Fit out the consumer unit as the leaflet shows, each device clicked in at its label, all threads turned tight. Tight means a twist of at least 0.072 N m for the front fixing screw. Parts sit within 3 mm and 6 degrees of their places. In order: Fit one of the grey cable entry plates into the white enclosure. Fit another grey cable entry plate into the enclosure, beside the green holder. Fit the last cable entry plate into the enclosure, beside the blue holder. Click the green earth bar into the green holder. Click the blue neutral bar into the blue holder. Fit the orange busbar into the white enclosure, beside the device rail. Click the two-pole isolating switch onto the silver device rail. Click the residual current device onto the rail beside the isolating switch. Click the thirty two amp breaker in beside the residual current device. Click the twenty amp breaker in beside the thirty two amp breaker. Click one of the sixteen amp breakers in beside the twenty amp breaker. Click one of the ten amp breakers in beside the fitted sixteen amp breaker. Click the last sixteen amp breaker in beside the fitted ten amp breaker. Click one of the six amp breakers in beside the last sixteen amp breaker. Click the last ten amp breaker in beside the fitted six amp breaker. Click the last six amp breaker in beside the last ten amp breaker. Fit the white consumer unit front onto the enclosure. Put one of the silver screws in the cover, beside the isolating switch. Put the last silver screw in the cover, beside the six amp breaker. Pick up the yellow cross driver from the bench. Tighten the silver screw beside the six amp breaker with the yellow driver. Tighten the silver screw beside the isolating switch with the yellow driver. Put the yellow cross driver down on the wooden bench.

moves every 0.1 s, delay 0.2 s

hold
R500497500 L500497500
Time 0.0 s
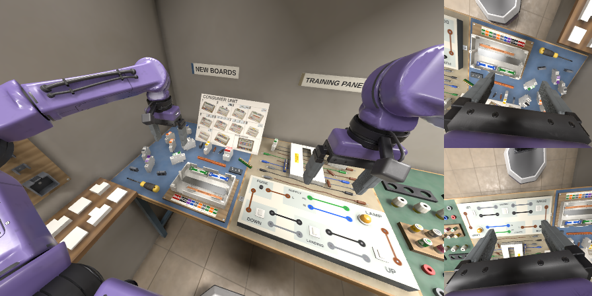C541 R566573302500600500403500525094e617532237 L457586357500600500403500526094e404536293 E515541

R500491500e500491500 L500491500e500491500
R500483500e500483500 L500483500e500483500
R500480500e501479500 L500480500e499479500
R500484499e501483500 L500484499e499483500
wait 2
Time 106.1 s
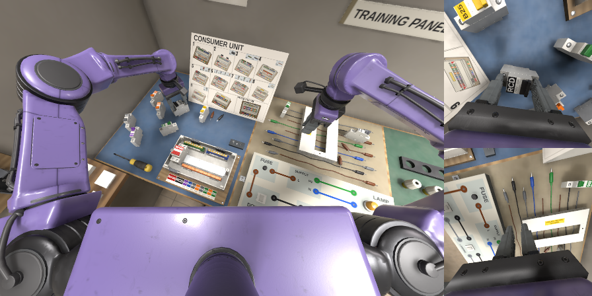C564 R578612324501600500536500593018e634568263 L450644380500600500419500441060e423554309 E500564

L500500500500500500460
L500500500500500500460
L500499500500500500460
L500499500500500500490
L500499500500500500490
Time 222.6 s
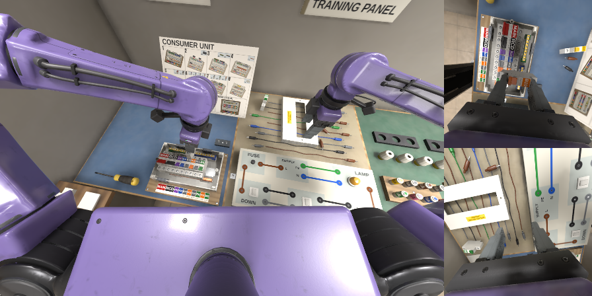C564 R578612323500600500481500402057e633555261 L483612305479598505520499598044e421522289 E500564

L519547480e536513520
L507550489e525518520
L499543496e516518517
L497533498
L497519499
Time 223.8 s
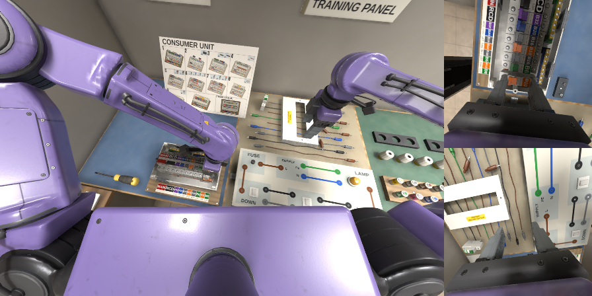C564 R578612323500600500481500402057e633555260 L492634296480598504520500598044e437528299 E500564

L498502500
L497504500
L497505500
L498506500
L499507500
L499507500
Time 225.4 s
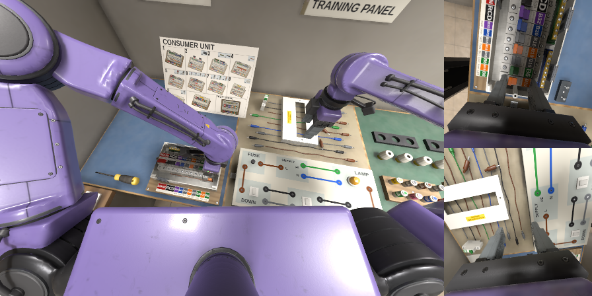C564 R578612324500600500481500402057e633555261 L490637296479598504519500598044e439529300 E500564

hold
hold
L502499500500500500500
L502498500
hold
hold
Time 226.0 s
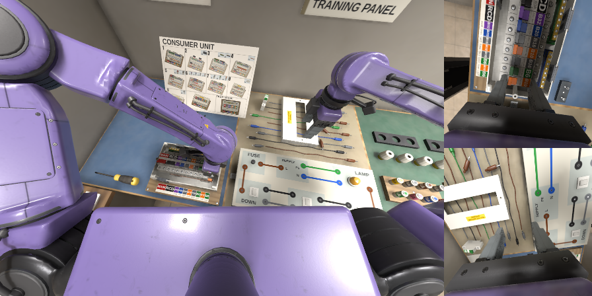C564 R578612324500600500481500402057e633555260 L490637296479598504519500598044e439529299 E500564

hold
L501500500
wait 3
R507503508500502500500 L501500500500500500513
R514505518500505500500 L501498500
R524508531500509500500 L501488500
R531510540500512500500 L500476500
R537512548500515500500 L497462502500500499500
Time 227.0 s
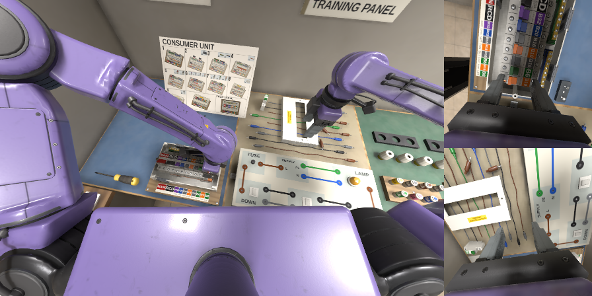C564 R580613327500600500478500402057e632554262 L490637296479598504519500598057e438528299 E500564

R541513553501517500503 L490455506499500498500e465484481
R543513556501517500500 L475459516499500496500e445492480
R544514557501517499500 L458468526498500494500e428504479
R544514557501517499500 L445478535498500493500e419515475
R542514556501517499500 L439483539498500492500e418524471
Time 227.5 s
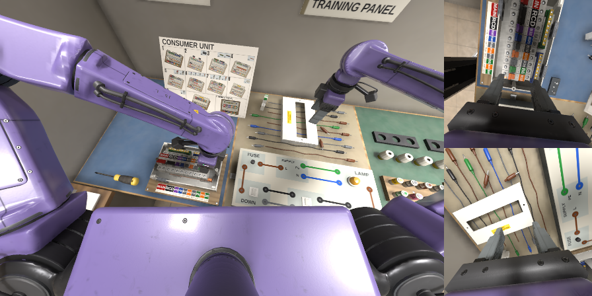C564 R596618347499600499457499410060e627552272 L486622299482598504519500598057e422524292 E500564

R539512551501516499500 L438486539498500492500e424530467
R534510545501514499500 L440487538498500492500e433533466
R527508535501511500500 L445489535499500493500
R519506525502508500500 L451491531499500494500
R511503514 L462493524499500495500
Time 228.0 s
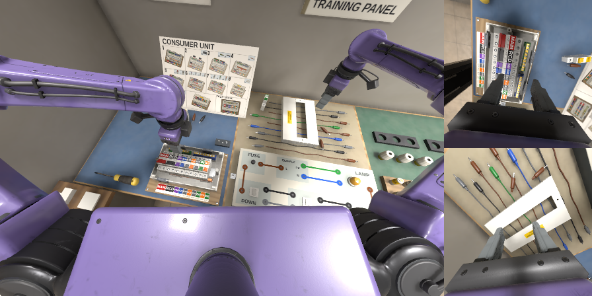C564 R612623368500600498438499421060e618553287 L463615315494600501519500598057e392535279 E500564

R505501507 L473495517
L484497509
hold
hold
hold
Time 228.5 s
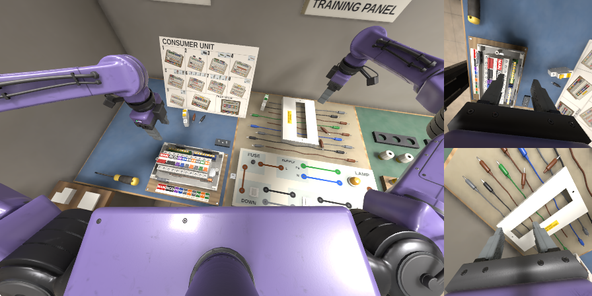C564 R616624373500600500434500425060e616554290 L450612323500600500519500598057e384541273 E500564

L500500500
hold
B499500504
B495500516
B490500535
R498499499 B484499553
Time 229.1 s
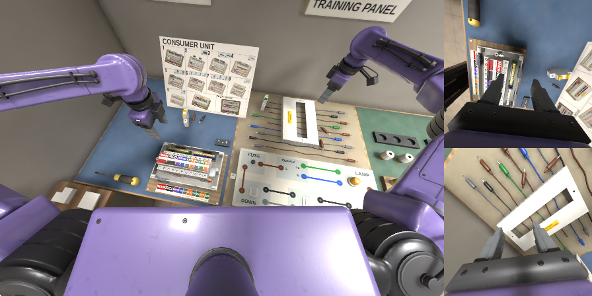C564 R616625373500600500434500425060e616554288 L449612323500600499519501598057e384541274 E500564

R496498499 L497499497 B481499565
B478499571
B479499571
L500500500 B480499566
L501500500 B484499555
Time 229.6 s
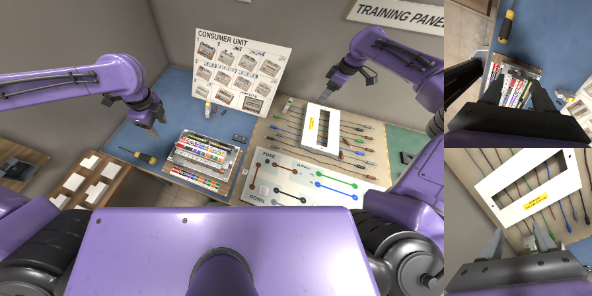C564 R616624373500600500434500425060e616554290 L449612323500600500519500598057e385541273 E500564

B488499539
R501500500 L501500501 B494500521
R502501500 L502500502
R504501500 L503500502500500500500
hold
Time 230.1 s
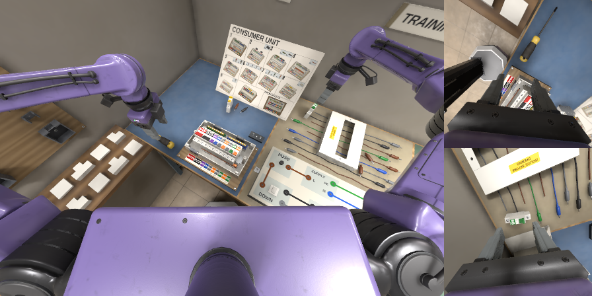C564 R616624373501600500434501425060e616554291 L449612323500600500519500598057e385541273 E500564

hold
hold
hold
hold
hold
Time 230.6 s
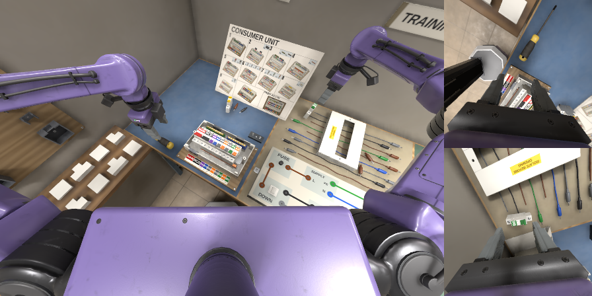C564 R616624373500600500434500425060e616554290 L449612323500600500519500598057e384541273 E500564

R500510500
R498519500
R497529500
R497533501
R499534501
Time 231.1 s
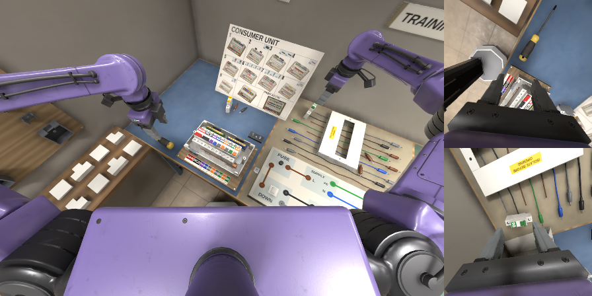C564 R616629373500600500434500425060e615556291 L449612323500600500519500598057e384541273 E500564

R499532501
R500527500
R500522500
R500514500
hold
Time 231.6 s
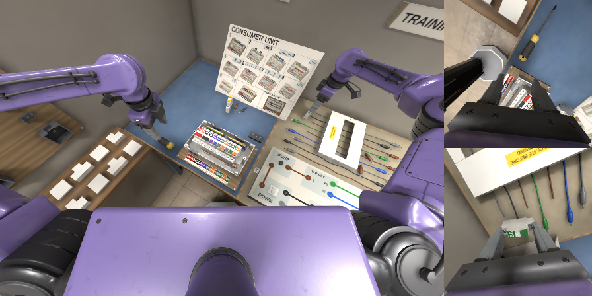C564 R615642373500600500434500425060e614561293 L449612323500600500519500598057e384541273 E500564

hold
hold
R500499500500500500460
R500499500500501500460
R500500500500501500460
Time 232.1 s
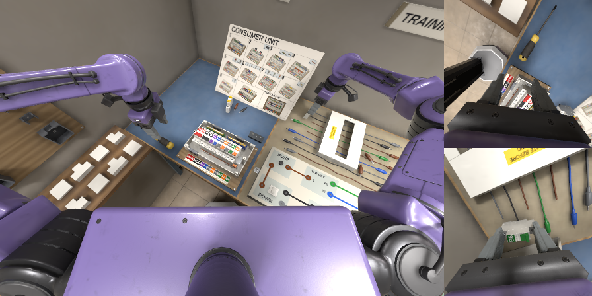C564 R615643373500600500434500425045e614561293 L449612323500600500519500598057e384541273 E500564

R500500500500500500490
R500500500500500500490
R500500500500500500490
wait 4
R500488500
R500475500
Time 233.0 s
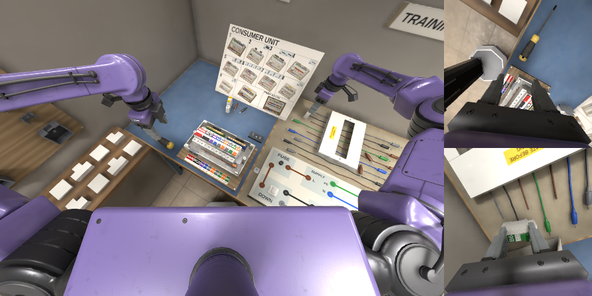C564 R615643373500600500434500425044e614561294 L449612323500600500519500598057e384541273 E500564

R500456500e505485492
R498443498
R492434494
R483433487
R468446476
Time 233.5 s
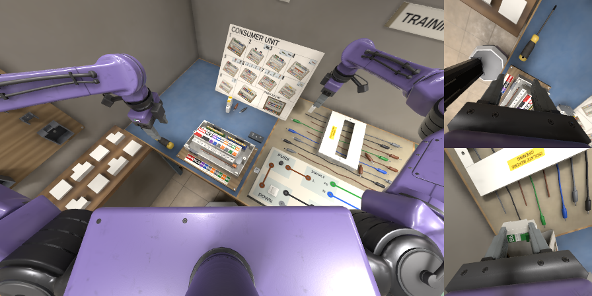C564 R614624372500600501434501425044e615555290 L449612323500600500519500598057e384541273 E500564

R453463466e514479473
R442481458e515486473
R437492455e512489476
R436498453499499501500
R436500453
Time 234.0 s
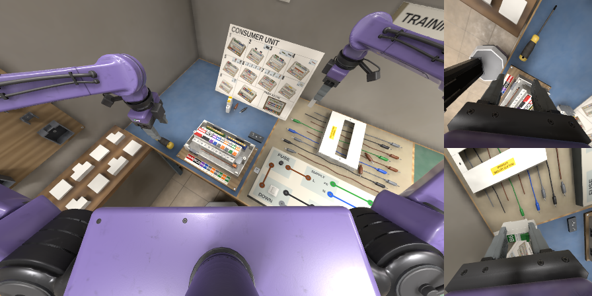C564 R594611358501600501434501425044e620546280 L449612323500600500519500598057e384541273 E500564

R435500453
R435500452e498488494
R435500452
R436500452
R436500453
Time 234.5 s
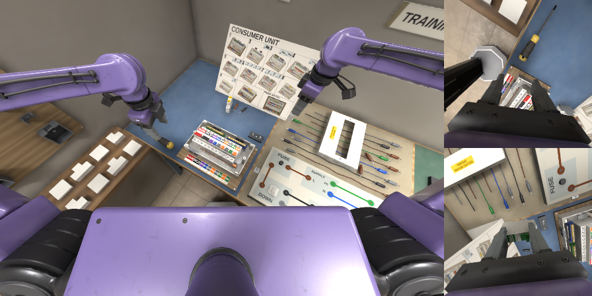C564 R571611341501600501434501425044e621541275 L449612323500600500519500598057e384541273 E500564

R437500454e480480509
R441501457e478481511
R449501462e478483511
R460501470e481485509
R472500479e485489507
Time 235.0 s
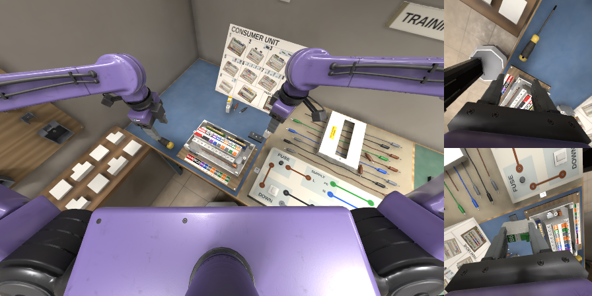C564 R546611324501600500434501425044e613532279 L449612323500600500519500598057e384541273 E500564

R483500488
R492500494
hold
hold
hold
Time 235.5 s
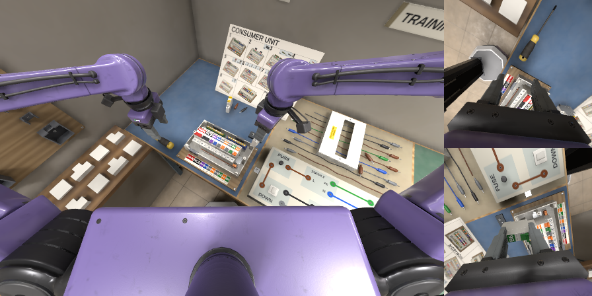C564 R539612318500600500434500425044e609530280 L449612323500600500519500598057e384541273 E500564

B499500501
B494500511
B483500528
L499499498 B473499547
R498498496 B467498557
B469498555
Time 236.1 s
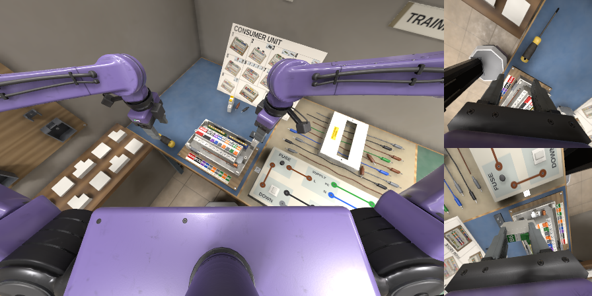C564 R538612317500600499434499425044e607530279 L449613322500600499519501598057e383541267 E500564

B477499540
B489500519
R504502505
L503502505
L501501502
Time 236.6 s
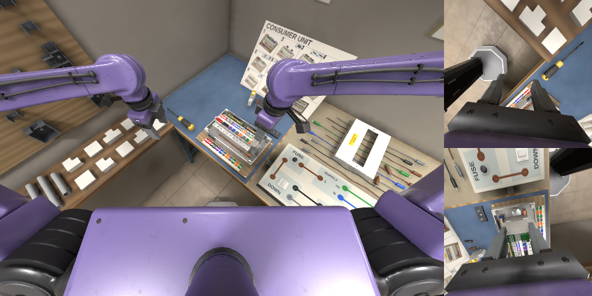C564 R539612318500600500434500425044e609530281 L449612323500600500519500598057e384541273 E500564

hold
hold
hold
hold
hold
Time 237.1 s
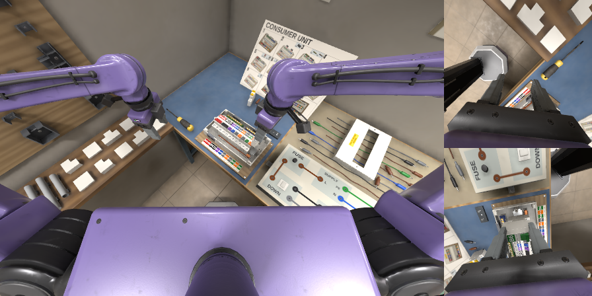C564 R539612318500600500434500425044e609530281 L449612323500600500519500598057e384541273 E500564

hold
hold
R501509499
R503520500
R503532501
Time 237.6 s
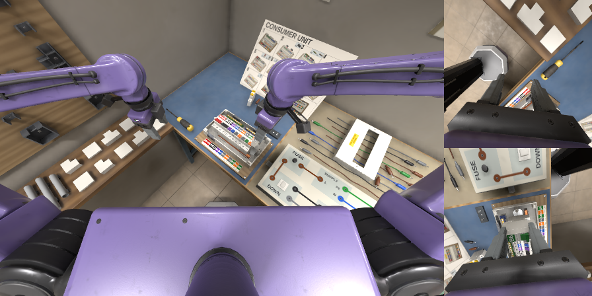C564 R539612318500600500434500425044e609530281 L449612323500600500519500598057e384541273 E500564

R502539501
R500542500e496515518
R500541499e496516518
R500534499e497515515
R500526500
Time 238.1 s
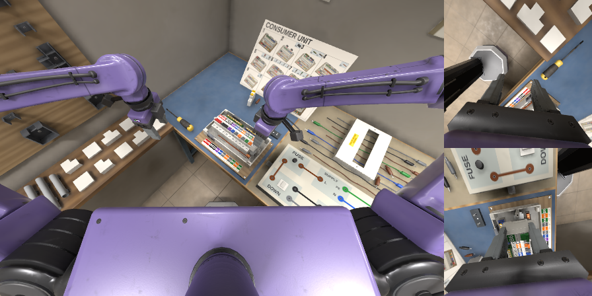C564 R539628318500600500434500425044e607535287 L449612323500600500519500598057e384541273 E500564

R500515500
hold
hold
hold
hold
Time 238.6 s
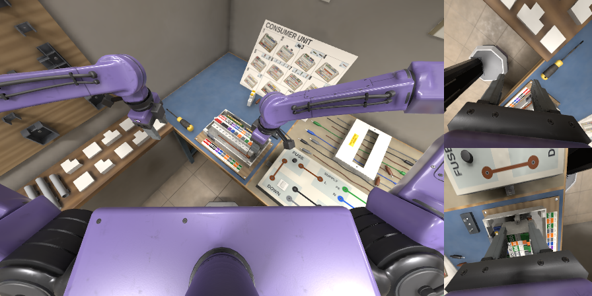C564 R539634318500600500434500425044e606537290 L449612323500600500519500598057e384541273 E500564

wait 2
R500501500
R499503500500501500500
R499505501
R498506501
R499506501
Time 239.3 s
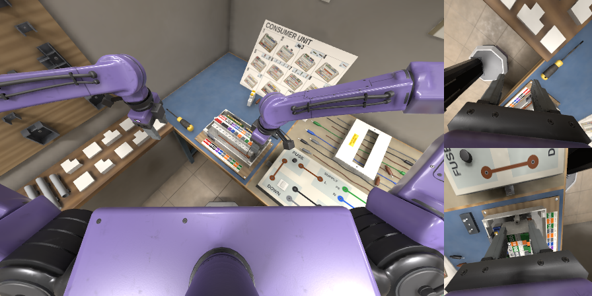C564 R539635318500600500434500425044e606538290 L449612323500600500519500598057e384541273 E500564

R500506500
R500506500
R500507499
R500507500
R500507500
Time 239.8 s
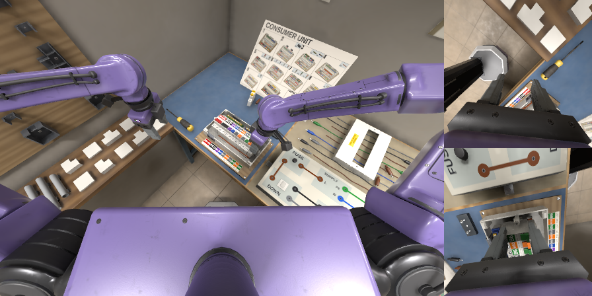C564 R539638318500600500434500425044e605539292 L449612323500600500519500598057e384541273 E500564

R500509500
R500511500
R501514500
R501516500
R500500501500500500500
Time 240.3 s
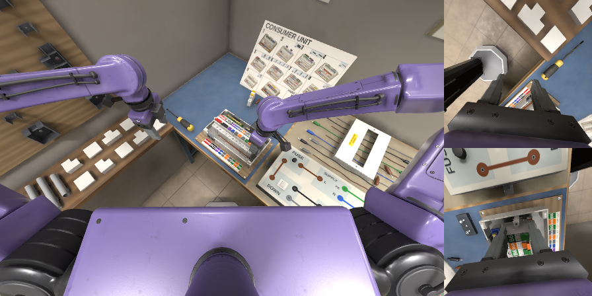C564 R539638319500600501434501425044e604539293 L449612323500600500519500598057e384541273 E500564

R501500500
hold
hold
hold
hold
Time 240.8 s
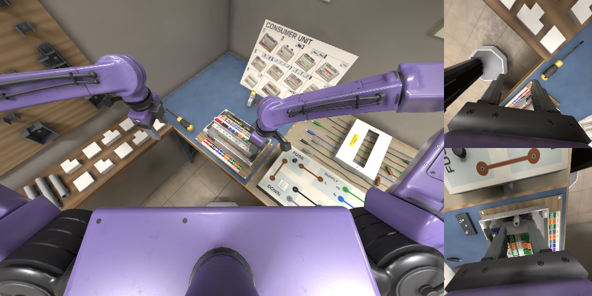C564 R539638319500600500434500425044e604538292 L449612323500600500519500598057e384541272 E500564

R501499498
hold
R501498498
hold
hold
R500499499
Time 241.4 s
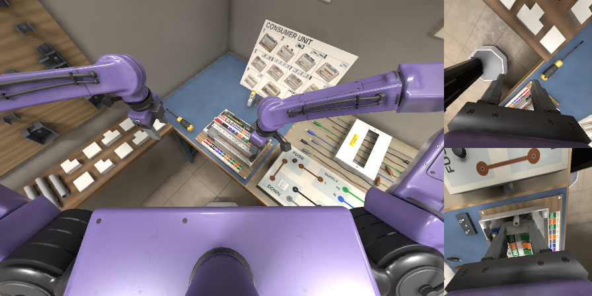C564 R539638318500600500434500425044e604538291 L449612323500600500519500598057e384541272 E500564

hold
hold
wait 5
R500499499500500500513
R500500499
R500500500
